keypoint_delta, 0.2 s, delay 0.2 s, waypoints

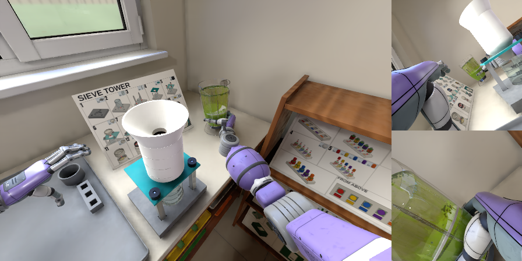R 107 415 633, -53 10 84, 84 0 54, 96, tips 14 -30 112, 20 100 126, 4 90 125, -12 93 122. L -335 386 259, 48 71 52, -47 71 -53, 96, tips 16 36 106, 21 -130 107, 4 -131 108, -13 -131 105. Base. Head -18 39. Camera 506, 0 63 77, 100 0 0

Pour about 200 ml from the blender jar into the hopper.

R500504500499500500499500500t503508504i501496501m501495499r500500500 L501499500498500499499501499t500500500i500499500m500500500r500500500 B500500500
